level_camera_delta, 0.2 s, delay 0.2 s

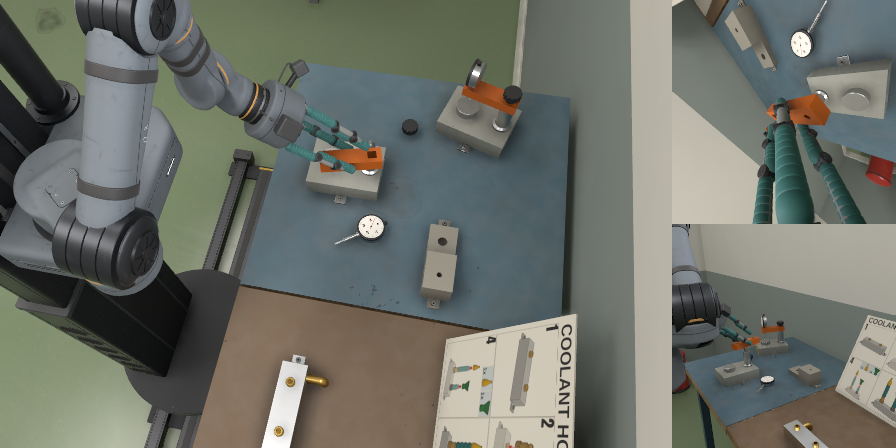R -7 891 567, 75 66 -5, -66 74 -15, 40. Base. Camera 1074, -4 90 43, 100 4 0

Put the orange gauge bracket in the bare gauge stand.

R498504559518530496486 B500500500
